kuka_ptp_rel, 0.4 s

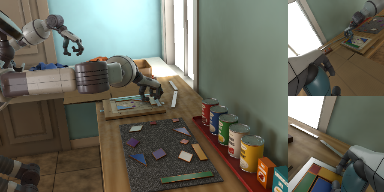R joints 133 31 -106 99 54 -61 90, 855 -2 25, 7 16 -98, 100 -8 5, 11, tips 24 35 134, 26 78 136, 9 55 79. L joints 149 104 -86 127 109 -76 5, 480 441 222, -7 -16 -98, -91 41 0, 19, tips 25 -31 133, 25 -86 135, 9 -54 93. Torso joints 293. Camera 448 -1509 641, 22 91 -35, 97 -26 -6

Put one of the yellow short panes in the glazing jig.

R: GRIP(15.0)
R: SET_thumb({thumb_x -0.5, thumb_y -7.9, thumb_z 1.6})
R: SET_index({index_x -1.1, index_y 7.8, index_z 1.6})
R: SET_middle({middle_x 0.0, middle_y -0.5, middle_z 2.5})
L: GRIP(18.6)
